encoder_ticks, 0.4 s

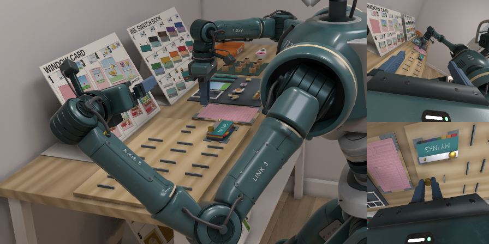R joints 80 53 -77 112 -94 97 -126, 427 -221 102, 1 0 -100, -7 100 0, 17. L joints 27 45 21 96 -48 100 -25, 390 317 311, 8 -99 -7, -94 -10 33, 110. Torso joints 330. Base. Camera -123 1216 652, 37 -85 -37, -92 -38 -5
2959,2647,1173,3320,978,3150,619,17,2354,2563,2290,3138,1502,3191,1761,110,330,0,0,2048

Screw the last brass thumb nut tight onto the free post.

2931,2699,1167,3427,971,3132,383,8,2354,2563,2290,3137,1501,3191,1761,110,330,0,0,2048
